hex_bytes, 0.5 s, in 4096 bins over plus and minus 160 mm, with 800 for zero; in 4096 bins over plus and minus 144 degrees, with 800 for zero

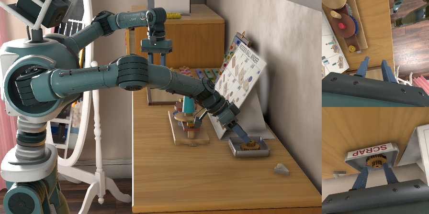R 259 583 1617, 65 76 1, -5 2 100, 44. L -21 451 2014, 0 100 1, -93 0 37, 36. Base. Camera 1660, 0 28 96, 100 1 0

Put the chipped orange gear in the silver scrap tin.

7E67F42EF7FC8038029A3800800800800800800ACF800800800
